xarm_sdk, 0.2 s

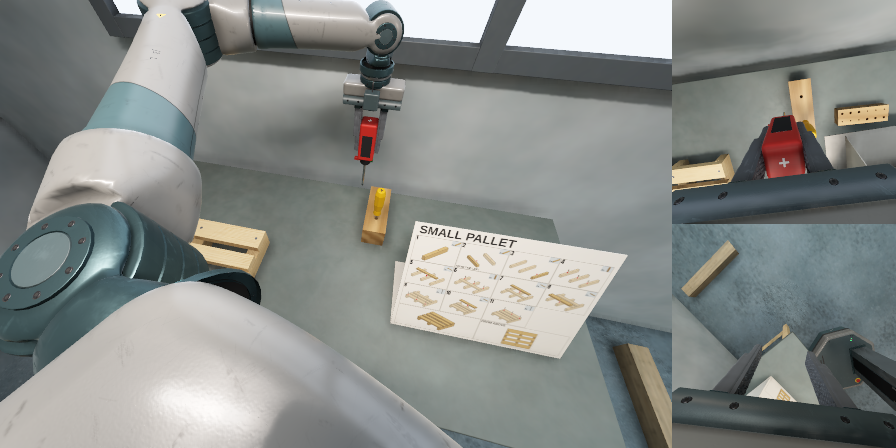R 418 -542 342, 0 0 -100, -91 41 0, 73. L 620 326 292, -1 0 -100, 41 -91 -1, 42. Base. Head 37 54. Camera 113 43 728, 47 36 -81, 61 -80 0
right.set_servo_cartesian([418.1, -542.3, 342.3, 179.9, 0.2, -113.9])
right.set_gripper_position(482)
left.set_servo_cartesian([619.6, 326.1, 292.5, -179.7, 0.5, 24.3])
left.set_gripper_position(278)
base.move(0.0, 0.0, 0.0)
head.move(37.2, 53.8)

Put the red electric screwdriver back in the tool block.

right.set_servo_cartesian([417.9, -542.6, 341.9, 179.9, 0.1, -113.9])
left.set_servo_cartesian([657.5, 290.4, 257.5, -179.9, 0.0, 24.3])
left.set_gripper_position(212)
